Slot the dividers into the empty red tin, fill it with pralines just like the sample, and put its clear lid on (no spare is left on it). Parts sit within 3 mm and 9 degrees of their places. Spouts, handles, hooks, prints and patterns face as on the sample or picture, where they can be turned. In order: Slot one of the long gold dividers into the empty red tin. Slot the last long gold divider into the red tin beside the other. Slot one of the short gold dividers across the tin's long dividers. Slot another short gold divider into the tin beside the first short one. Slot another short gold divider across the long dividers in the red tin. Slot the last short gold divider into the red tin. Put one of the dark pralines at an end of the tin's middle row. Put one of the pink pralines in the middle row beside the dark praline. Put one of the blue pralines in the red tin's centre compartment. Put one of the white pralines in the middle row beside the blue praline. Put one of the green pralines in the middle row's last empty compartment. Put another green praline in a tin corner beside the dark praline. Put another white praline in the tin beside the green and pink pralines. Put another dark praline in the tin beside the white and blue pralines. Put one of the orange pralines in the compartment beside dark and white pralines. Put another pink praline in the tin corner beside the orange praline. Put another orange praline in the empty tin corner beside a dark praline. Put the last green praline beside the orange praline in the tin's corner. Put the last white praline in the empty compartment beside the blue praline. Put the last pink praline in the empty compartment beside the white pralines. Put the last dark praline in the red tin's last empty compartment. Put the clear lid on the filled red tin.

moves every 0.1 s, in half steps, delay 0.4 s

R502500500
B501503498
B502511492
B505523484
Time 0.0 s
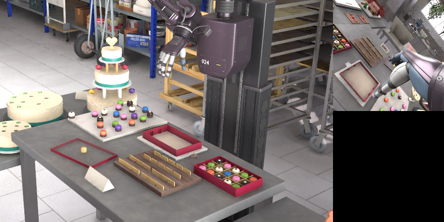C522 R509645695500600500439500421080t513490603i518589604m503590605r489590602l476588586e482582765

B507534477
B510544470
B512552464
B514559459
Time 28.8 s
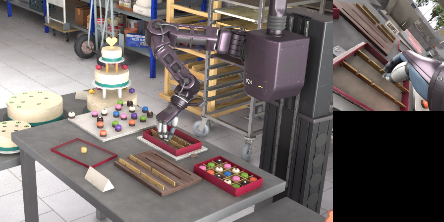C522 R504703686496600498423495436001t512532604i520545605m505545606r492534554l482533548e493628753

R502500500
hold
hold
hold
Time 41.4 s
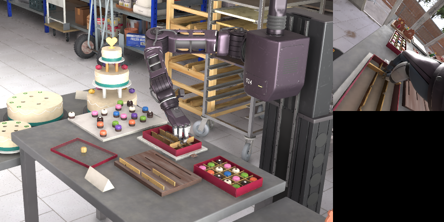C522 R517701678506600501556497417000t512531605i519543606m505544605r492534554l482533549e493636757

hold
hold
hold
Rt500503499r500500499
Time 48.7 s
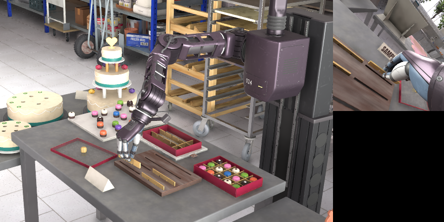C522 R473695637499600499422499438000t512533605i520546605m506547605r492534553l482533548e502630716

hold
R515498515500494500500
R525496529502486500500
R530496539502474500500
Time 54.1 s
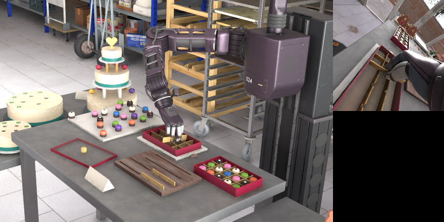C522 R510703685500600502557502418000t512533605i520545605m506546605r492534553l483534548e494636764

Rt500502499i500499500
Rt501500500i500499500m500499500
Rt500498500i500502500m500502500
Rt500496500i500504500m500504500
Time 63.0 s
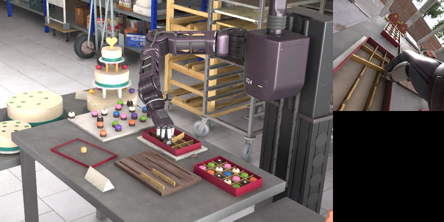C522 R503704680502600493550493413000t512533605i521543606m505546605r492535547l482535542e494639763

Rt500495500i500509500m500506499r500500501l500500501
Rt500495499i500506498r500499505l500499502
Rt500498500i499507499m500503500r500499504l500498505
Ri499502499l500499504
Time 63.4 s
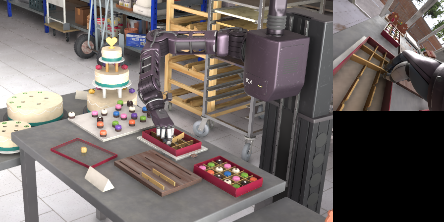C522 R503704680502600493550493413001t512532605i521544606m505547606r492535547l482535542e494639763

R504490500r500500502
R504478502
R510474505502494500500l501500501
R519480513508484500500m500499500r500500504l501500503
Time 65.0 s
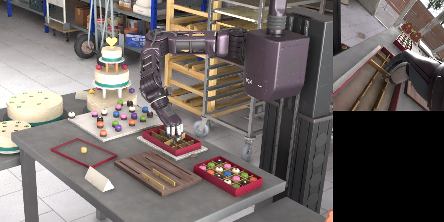C522 R509702686505600504567499426011t512528605i520551605m505551605r492534555l482533550e494638762

Rt500506500i500495500m500494500
Rt501502499i500497500m500499499
Rt501505498i499499499m500498498r500500499l500500499
Ri499500499r499500498l500500498
R504500498502504500500
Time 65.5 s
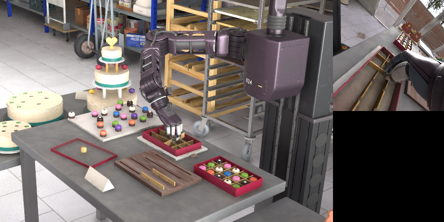C522 R509702686505600504567499426001t512533605i520546606m505546606r492534555l482533550e494638762

R506498496502510500500t500503499r500500498l500500498
R506498494500512500500
R504500496498512502500
R504502498498508504500
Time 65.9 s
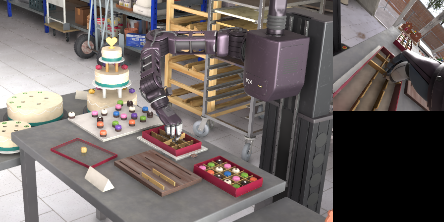C522 R510702686505600504567500425000t513534604i520546605m505546605r491534554l482533549e494638762

R504504500496504506500e500488508
R504506500494500508500
R504506500494498508500
R502508502494498506500
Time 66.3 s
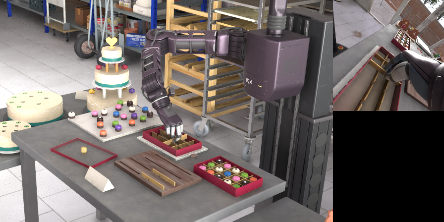C522 R510702685505600504561500421000t512533604i520546605m505546605r492534553l482533547e494638763

R502506502496500504500
R502504500498500502500
hold
hold
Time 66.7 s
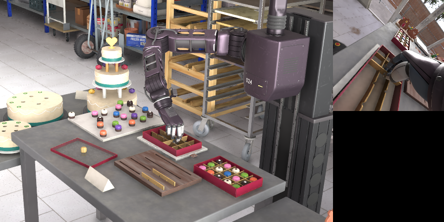C522 R510703685500600500561500421000t512533604i520546605m505546605r492534553l482533547e494636764

hold
R502500500
hold
R502502500
hold
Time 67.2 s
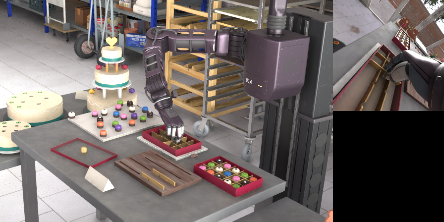C522 R510704685499600499561500421000t512533604i520546605m505546605r492534553l482533547e494637764

hold
hold
hold
hold
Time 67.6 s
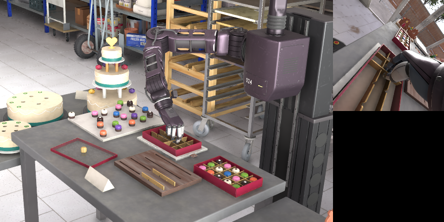C522 R510704685499600499561500421000t512533604i520546605m505546605r492534553l482533547e494637764

R502500500496500494500
R500500502490500491500
R498500504485500487500
R498502504485498487500
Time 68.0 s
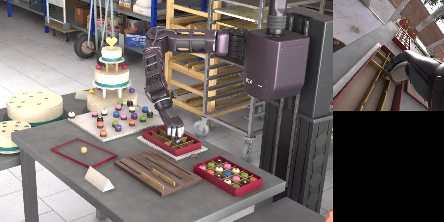C522 R510704685499600499561500421000t512533604i520546605m505546605r492534553l482533547e494637764

hold
hold
R502500498500500500500
hold
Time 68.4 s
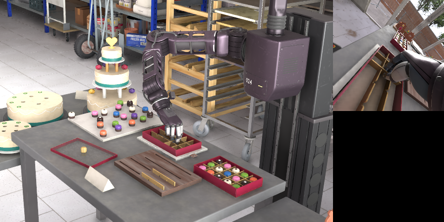C522 R510704685507599491561488422000t512533604i520546605m505546605r492534553l482533547e495642768

hold
Rt500502500i500499500m500499500
Rt500499500i500499500m500499500
Rt500498500i500502500m500502500
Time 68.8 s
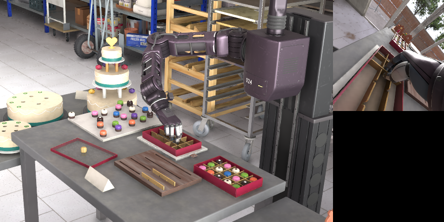C522 R510705685508599489561486422000t512533604i520546605m505546605r492534553l482533547e495643769

Rt500497500i500504500m500504500
Rt500497500
Ri500502500m500502500r500500501l500500501
R502498500t500498500r500500502
hold
Rr500500502l500500501
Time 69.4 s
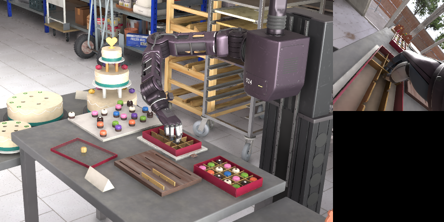C522 R510705685508599489561487422006t512531605i520550605m505549605r492534553l482533547e495643769

hold
R502486500t500497500i500503500m500503500l501500502
R502466500
R502452498
R502450494
R501460484500504500500
R498472468500512500500e495480482
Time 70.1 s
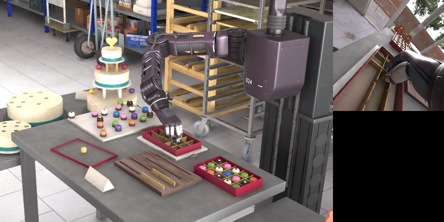C522 R510703686508599489561487422011t512528605i520551605m505551605r492534555l482533550e495641769

R496484454502524500500e492474468
R495492448504532500500e492474464
R495498446504538500500e494470460
R495500446504540500500e496464454
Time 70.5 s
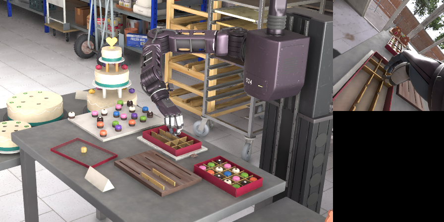C522 R510694684508599489560486421014t512526605i520553605m505553605r492534555l482533550e495637768

R495500444504540500500e497456448
R495498444504540500500e501448440
R495498444502540500500e505448438
R495498446504540500500e507466440
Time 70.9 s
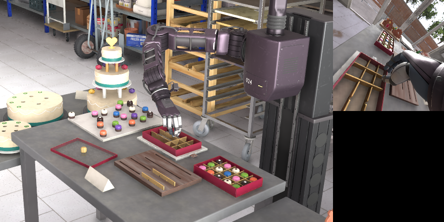C522 R508693674506599490540489409014t512526605i520553605m505553605r492534555l482533550e494631760

R495498446504540500500e505492448
R495498446504542500500
R493498444502542500500
R493498444502542500500
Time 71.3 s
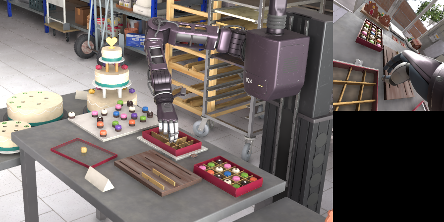C522 R507693663504600491515491401014t512526605i520553605m505553605r492534555l482533550e494622747

R495498444502540500500
R495498444504540500500
R495500444504540500500
R495500444504540502500
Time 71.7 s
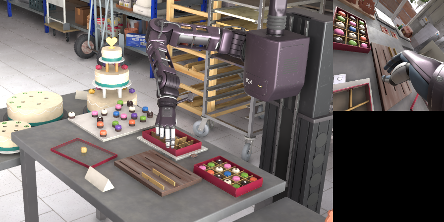C522 R505693652502600493487494401014t512526605i520553605m505553605r492534555l482533550e495625737

R495500444504540502500e527504431
R495498446504540502500e531502430
R495498446502540502500e535504430
R495500444502540500500
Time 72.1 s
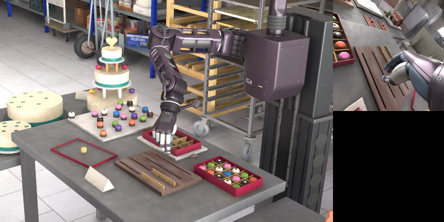C522 R503693641501600496460496408014t512526605i520553605m505553605r492534555l482533550e498628725

R495502444502538500500
R495506448504532500500
R498512458502524502500
R499520472
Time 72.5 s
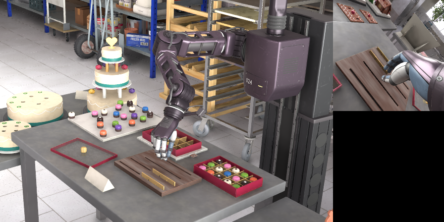C522 R501693630500600498436498423014t512526605i520553605m505553605r492534555l482533550e505629711

R499520488
R500510496
R502502500500500500500
hold
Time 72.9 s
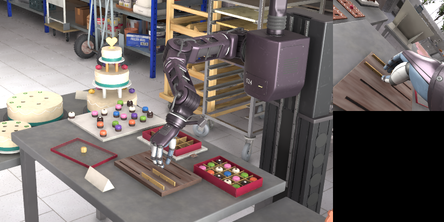C522 R500695620500600500422500437014t512526605i520553605m505553605r492534555l482533550e512633701

hold
R502508502
R502518502e495554510
R502524502e496562508
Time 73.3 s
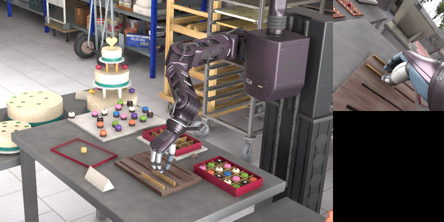C522 R500697619500600500422500438014t512526605i520553605m505553605r492534555l482533550e513635700

R500526502e500548506
R502518500e502526504
R504514500
R502506500
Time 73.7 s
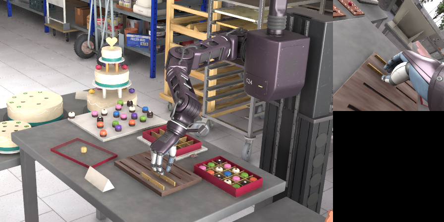C522 R500700620500600500422500438014t512526605i520553605m505553605r492534555l482533550e512642701

hold
hold
Rt501506500i500495500m500495500
hold
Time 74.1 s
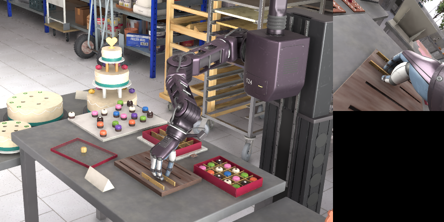C522 R500703620500600500422500438014t512526605i520553605m505553605r492534555l482533550e513646701

Ri500494500m500495500
Rt500505500i500494500m500495500
Rt500505500i500494500m500495500
Rt500505500i500495500m500495500
Rt500503499i500498499m500499499l500500499
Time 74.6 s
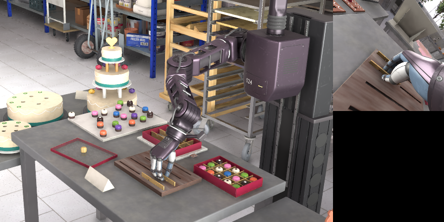C522 R500703620500600500422500438006t513530605i520549606m505549605r492534555l482533550e513646701

Ri499499499r500500499
Ri499499499r500500498l500500498
R502496502i500500499
R502490502e498506504
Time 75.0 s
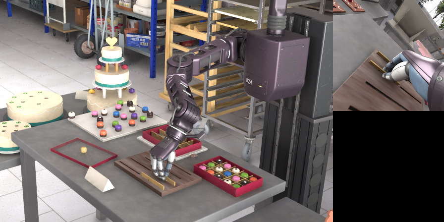C522 R500703619500600500422500438000t513532605i520545606m506545606r492534555l482533550e513646701

R502480502e496504506
R502472500e496500506
R502466500
R502462500
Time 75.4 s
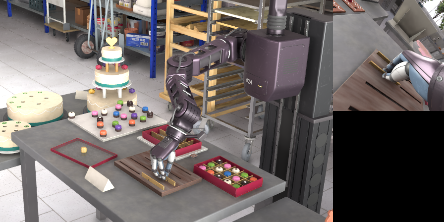C522 R500703620500600500422500438000t512532605i520544606m505545605r492534554l482533548e513646701

R502466500
R502474500
R502486500
R502492500
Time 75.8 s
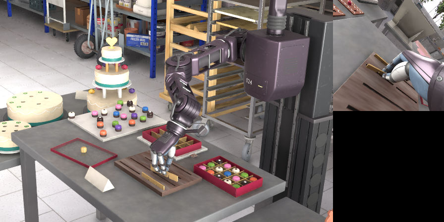C522 R500697620500600500422500438000t512532605i520543606m506546605r492534554l482533548e512644702

Rt502503499i500502500
hold
hold
hold
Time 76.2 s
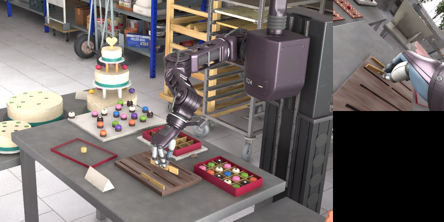C522 R500693620500600500422500438000t512532605i520543606m506546605r492534554l482533548e512643702

hold
hold
R503498522500492500500
R504496546500484500500
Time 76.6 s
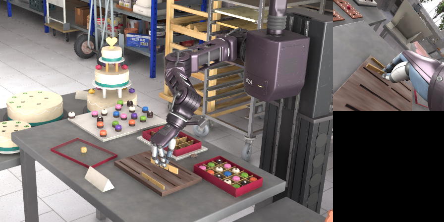C522 R500693620500600500422500438000t513531605i519543606m506546605r492534554l482533548e512643702

R505496564498474500500
R505496566498466500500
R505498566500462498500e456496582
R505500566500460498500e462492580
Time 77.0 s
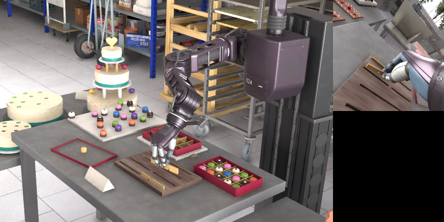C522 R500693622500600500424500435000t513531605i519543606m506546605r492534554l482533548e508643707

R507500566500460500500
R507500566500460500500
R507500566500462498500
R505500566500462498500
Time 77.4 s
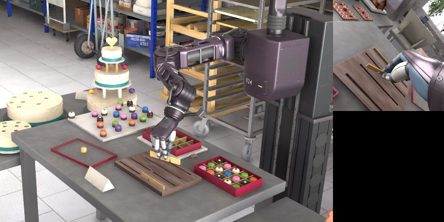C522 R501692635500600499441499420000t513531605i519543606m506546605r492534554l482533548e499642723

R505500566500462498500
R507498564498460498500
R507498564498460500500
R507500564500460500500
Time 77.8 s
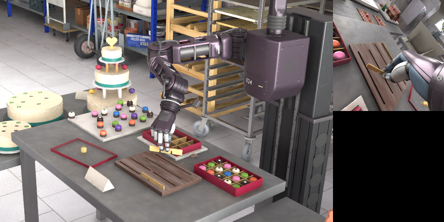C522 R502692648501600498465499407000t513531605i519543606m506546605r492534554l482533548e495641738

R505500564500462500500e501488560
R505500564500462498500
R505498566500460498500
R507500566500460500500
